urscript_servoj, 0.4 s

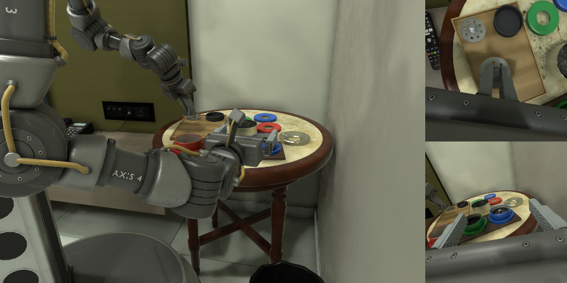R joints -18 4 2 89 -47 17 -10, 394 -105 270, 72 69 0, 69 -72 0, 110. L joints 9 44 -55 114 -9 -80 -82, 396 304 222, 44 23 -87, 46 -89 0, 12. Torso joints 664. Base. Camera 56 -697 532, 36 85 -38, 91 -40 -4
servoj([-0.3127, 0.0781, 0.0386, 1.5553, -0.8149, 0.2929, -0.1740]) # right
rq_move(0) # right
servoj([0.1613, 0.7680, -0.9681, 1.9916, -0.1637, -1.3879, -1.4297]) # left
rq_move(228) # left
set_torso([0.664])
set_base([0.000, 0.000, 0.0000])

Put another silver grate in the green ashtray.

servoj([-0.3133, 0.0781, 0.0388, 1.5561, -0.8148, 0.2926, -0.1739]) # right
servoj([0.3250, 0.6740, -1.1626, 2.0038, -0.2437, -1.3947, -1.4894]) # left
rq_move(255) # left
set_base([0.000, 0.000, 0.0004])
